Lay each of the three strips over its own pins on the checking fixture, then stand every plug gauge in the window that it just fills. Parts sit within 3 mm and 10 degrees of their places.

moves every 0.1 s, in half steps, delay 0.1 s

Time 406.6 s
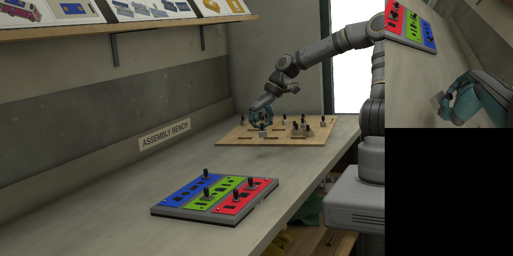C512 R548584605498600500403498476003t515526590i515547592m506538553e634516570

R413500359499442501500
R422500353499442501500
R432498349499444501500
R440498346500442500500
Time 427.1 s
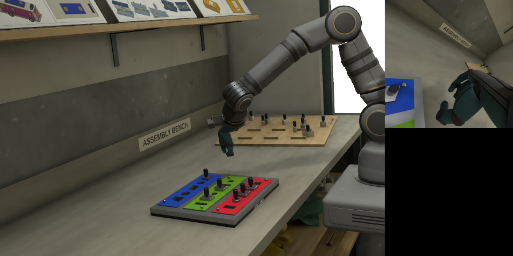C512 R519592571499600503479497598013t514521591i515557591m505536562e596508545

R543500659
R553500655e526498530
R564500650
R574500645
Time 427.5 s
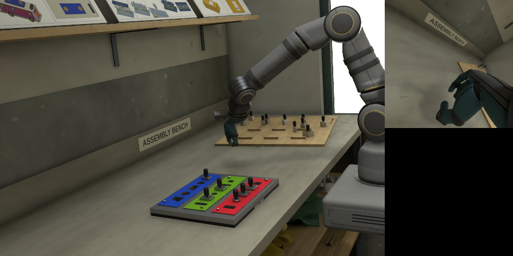C512 R526592596500600503480497598013t514521591i515557591m505536562e599508549

R585500640501502501500
R594498635
R604500628
R611500618
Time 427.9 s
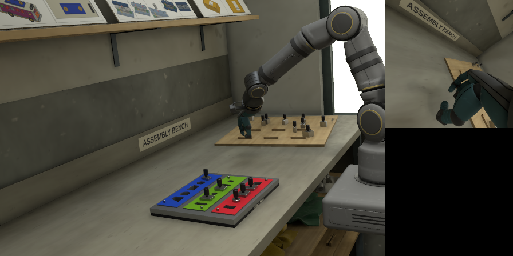C512 R538592617499600503481497598013t514521591i515557591m505536562e603508553

R621500611
R627500603500502500500
R633500594
R639500586
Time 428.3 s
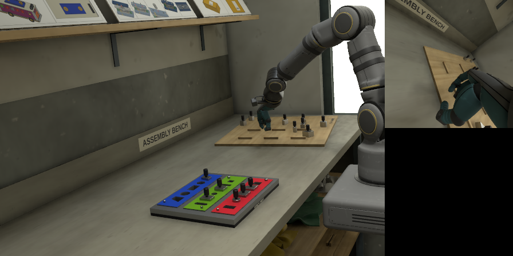C512 R559592637499600503481497598013t514521591i515557591m505536562e608508556

R644500575
R649500565
R650500560500502500500e563506519
R649500562
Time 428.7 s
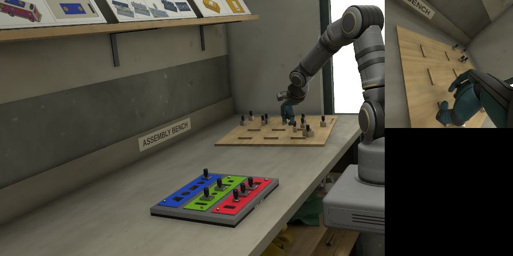C512 R583593649499600502482497598013t514521591i515557591m505536562e615508559

R640500579
R627500597501502499500
R610500616
R595500627
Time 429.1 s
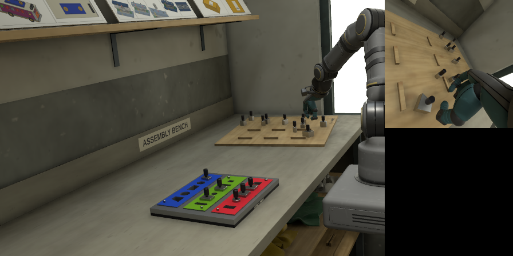C512 R605593663499600502483498598013t514521591i515557591m505536562e626511566

R581502624500502500500
R569502614
R554502593
R538502571
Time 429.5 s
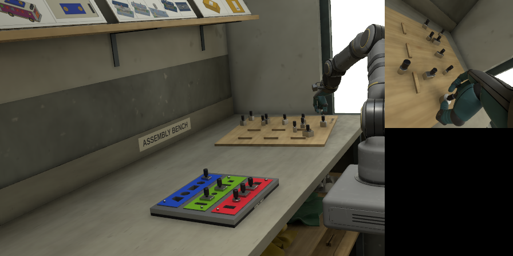C512 R619593682499600502484498599013t514521591i515557591m505536562e634523580

R522500543
hold
hold
hold
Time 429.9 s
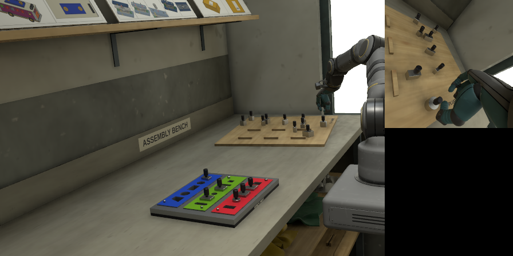C512 R623593689499600502484498599013t514521591i515557591m505536562e636531586

hold
hold
hold
R497500500
R496500499
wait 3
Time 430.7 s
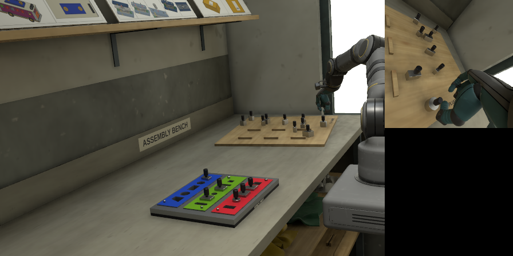C512 R622593689499600502484498599013t514521591i515557591m505536562e636531586

hold
R500516500501502499500
R501532499
R501544499
R500540500
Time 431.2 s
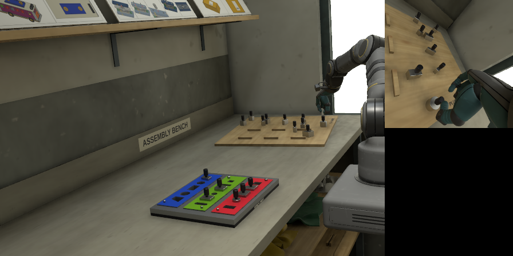C512 R622595689500600503484497599013t514521591i515557591m505536562e635531586

R499528499
hold
hold
hold
